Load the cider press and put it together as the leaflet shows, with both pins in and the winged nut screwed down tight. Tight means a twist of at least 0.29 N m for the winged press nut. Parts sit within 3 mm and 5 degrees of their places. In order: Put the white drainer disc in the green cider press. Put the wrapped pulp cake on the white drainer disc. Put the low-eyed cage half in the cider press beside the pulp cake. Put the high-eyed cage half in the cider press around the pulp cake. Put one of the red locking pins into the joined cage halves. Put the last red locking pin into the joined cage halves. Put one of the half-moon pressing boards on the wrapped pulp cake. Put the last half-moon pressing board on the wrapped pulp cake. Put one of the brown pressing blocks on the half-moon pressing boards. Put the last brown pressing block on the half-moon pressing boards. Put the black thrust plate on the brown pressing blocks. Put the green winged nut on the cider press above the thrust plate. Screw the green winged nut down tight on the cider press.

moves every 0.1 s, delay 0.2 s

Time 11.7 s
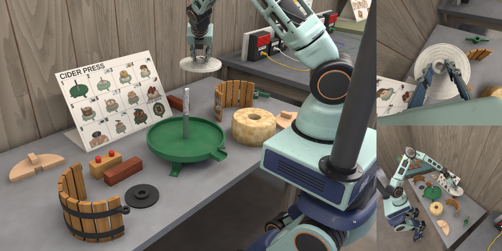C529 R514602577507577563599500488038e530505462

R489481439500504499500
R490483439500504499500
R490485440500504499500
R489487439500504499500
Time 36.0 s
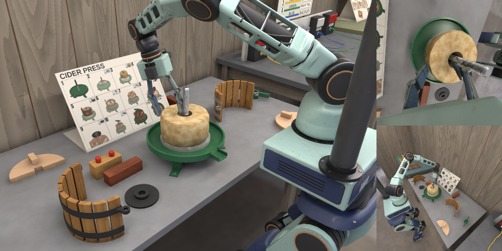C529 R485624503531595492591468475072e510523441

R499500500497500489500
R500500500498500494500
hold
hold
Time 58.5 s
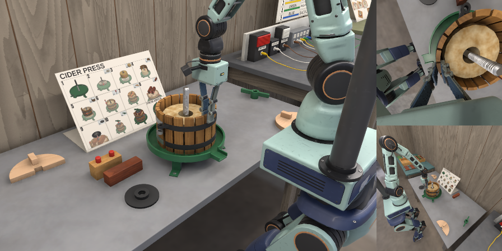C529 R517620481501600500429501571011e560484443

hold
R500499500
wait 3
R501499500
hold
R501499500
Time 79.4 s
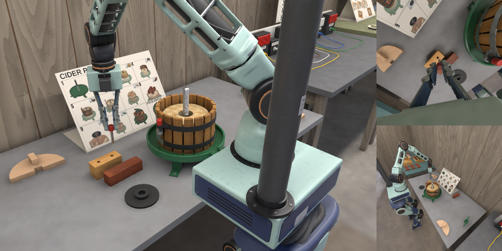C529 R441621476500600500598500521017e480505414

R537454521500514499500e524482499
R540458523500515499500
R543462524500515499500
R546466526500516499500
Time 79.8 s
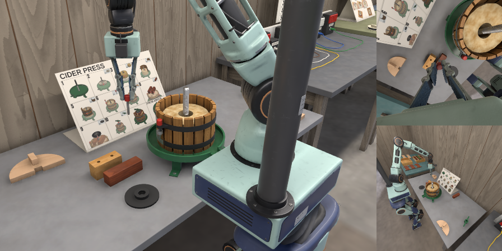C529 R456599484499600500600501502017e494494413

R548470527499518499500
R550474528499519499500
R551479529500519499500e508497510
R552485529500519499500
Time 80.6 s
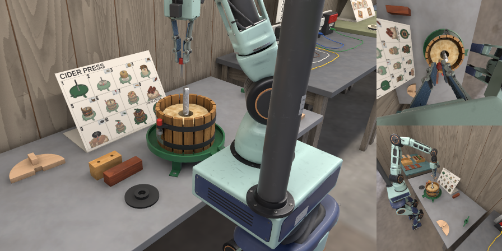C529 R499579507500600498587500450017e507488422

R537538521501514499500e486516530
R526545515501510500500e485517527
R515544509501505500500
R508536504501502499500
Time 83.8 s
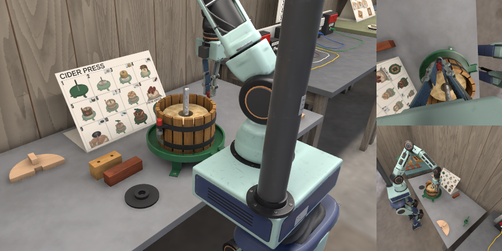C529 R521614519500600499570500428017e498501447

R500516500
R500513500
R500508500
R500504500
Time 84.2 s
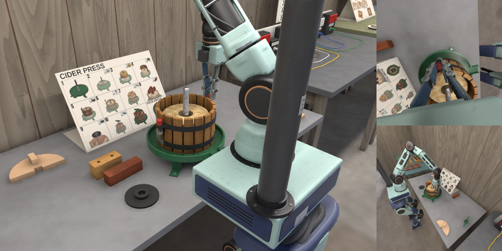C529 R521618519500600499570500429017e498502449

hold
hold
R500501500500500499500
hold
hold
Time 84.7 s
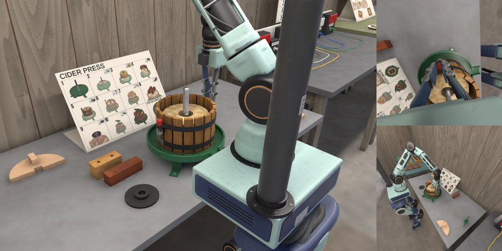C529 R521620519500600499570500429017e497503450

R500501500500500500530
hold
hold
hold
hold
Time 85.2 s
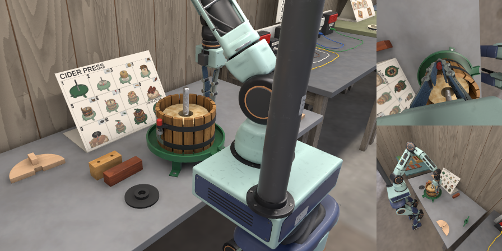C529 R521620519500600499570499429017e497503449

hold
hold
hold
R501498500
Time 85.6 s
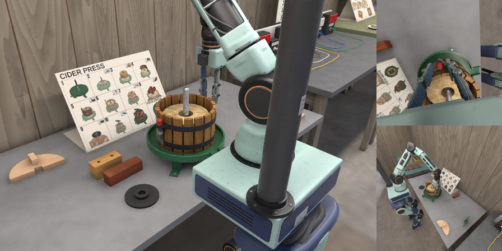C529 R521621519500600499570499429046e497503450

R504491501500502500500
R510483504500505500500
R524481511500512500500
R538485518500519500500
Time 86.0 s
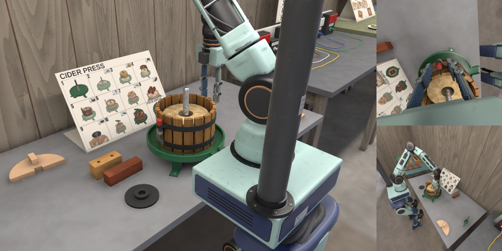C529 R522618519500600499568499427047e497503449

R548493522500524500500
R554498524500526500500
R555504524500527500500e514521538
R556507525501528500500e516525539
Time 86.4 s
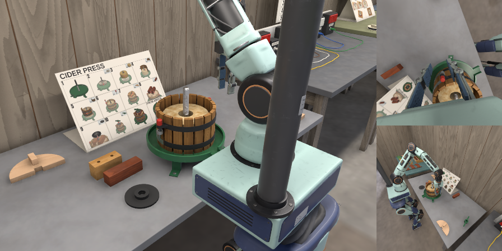C529 R539613527500600499544499410047e502504456

R554510525501527500500
R554512524501526500500
R555516524500527499500
R554518525500527499500
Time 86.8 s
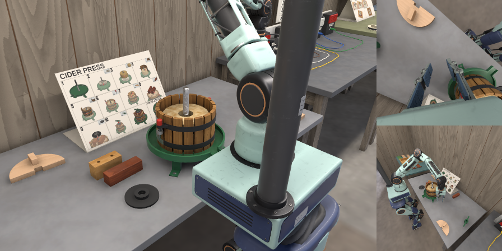C529 R563616538499600499504499400047e510514472

R551521524501525500500
R552524523502525499500e537536529
R551528523502525499500
R546531522501523499500
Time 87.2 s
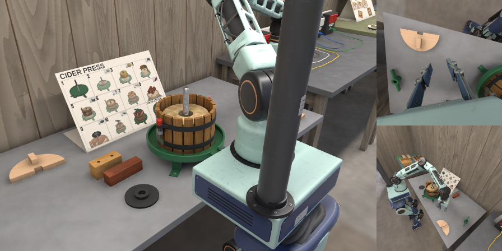C529 R587624548499600498465498406047e525528488

R538534518501519499500
R526533513502513500500
R514526508502507500500
R505517504501503499500
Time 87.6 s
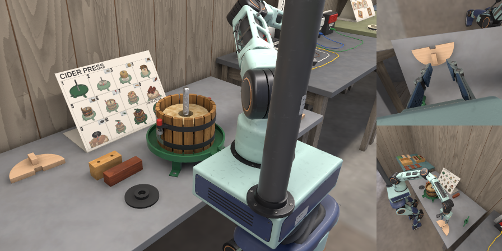C529 R606640556499600498436498423047e546548498

R501509502501501499500
hold
hold
hold
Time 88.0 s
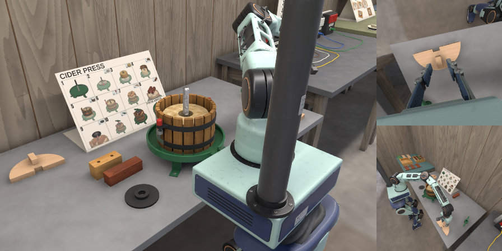C529 R608645557500600499434499425047e548551498

hold
hold
R500509500
R501518500
R501523500
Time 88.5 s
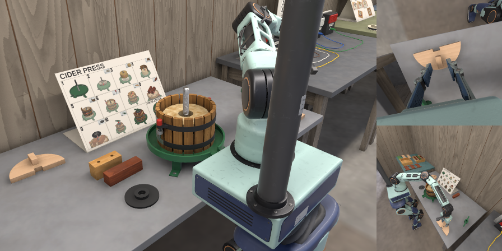C529 R608645558500600499434499425047e548551498

R501521500e499515502
R500516500e497512501
R500512500e500508501
R500506500e501502500
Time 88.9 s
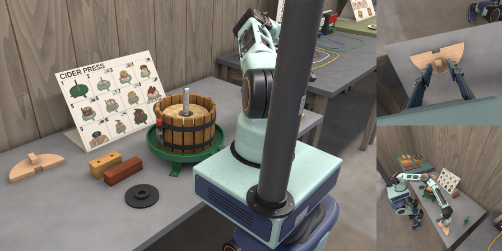C529 R608654557500600499434499425047e548557500

hold
R500500500
hold
hold
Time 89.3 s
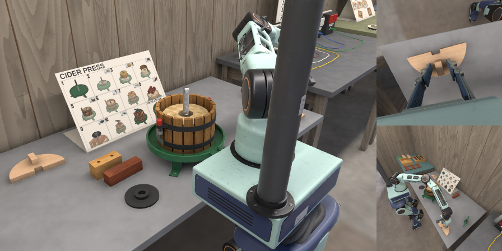C529 R608656557500600499434499425047e549558500

R500500500500500500460
R500500500500500500460
R500500500500500500460
R500500500500500500466
hold
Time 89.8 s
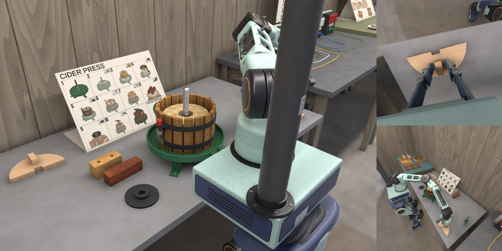C529 R608656557500600499434499425034e549558500

hold
R500494500
R500483500500499500500
R494470496500494499500
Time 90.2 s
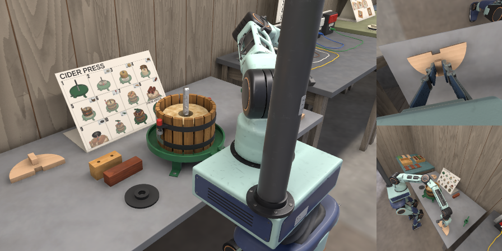C529 R608656557500600499434499425020e549558500

R484459489500486500500
R474456482500478500500
R467459477499471500500e463458484
R462463474498466500500e462459480
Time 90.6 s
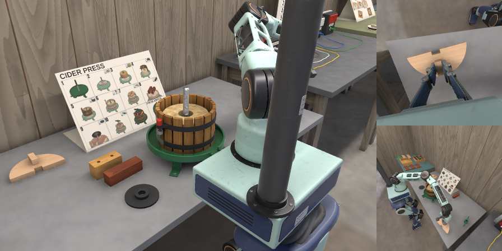C529 R605645555500600500442500419020e543548498

R459464472498464500500e464457475
R460466471499464500500
R460468471499464500500
R460469472498464500500
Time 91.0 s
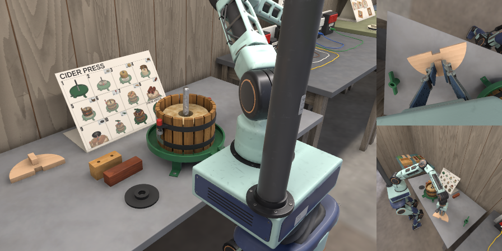C529 R589628545501600500486501401020e527528489

R458469471498463500500
R458470471498464501500e484464457
R459471471499463500500e488466455
R459471472499463500500
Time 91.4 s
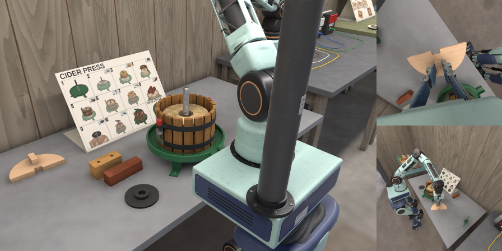C529 R572615532501600500539500408020e517510472

R458472471498463500500
R459473471498463500500
R458473471499463500500
R458474470499463500500
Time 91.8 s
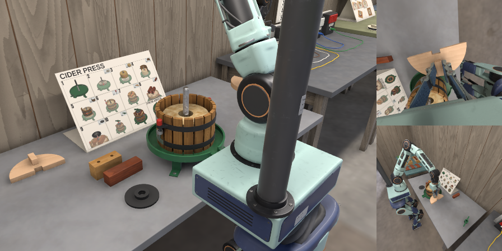C529 R554603520501600500582499442020e514495451

R459476471499463500500
R457477471499461501500
R457480470499461501500
R458485470499462500500
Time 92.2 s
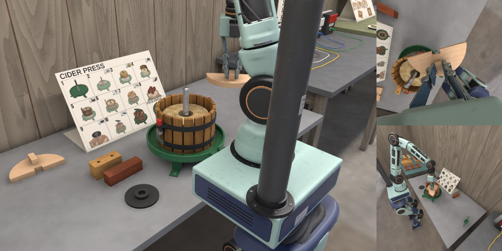C529 R535592507501600500600499494020e523483429

R459493470499464500500
R464506475499469500500
R473521481499476501500
R483534488499485501500
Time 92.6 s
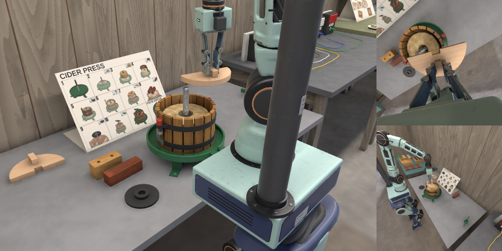C529 R517586495501600500587499549020e541479418

R491542494500493501500
R496539498500497500500e460507508
R499527500
R500515500
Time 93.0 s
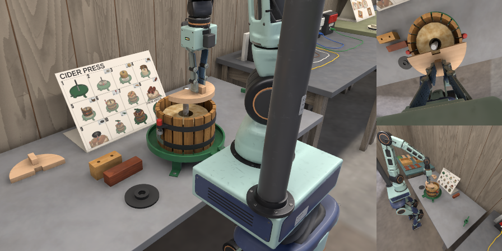C529 R509599489501600499572500570020e532480420

R501506501
R501501500
hold
hold
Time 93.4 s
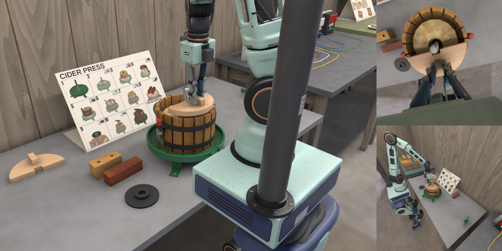C529 R509608489501600499571500570020e523482422

hold
R499500501
R498501503
R497501504
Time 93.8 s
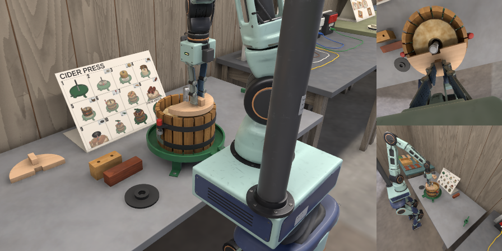C529 R509607489501600499571500570020e523482422

R497501504500501501500
R498502502
R499503501
R500504500
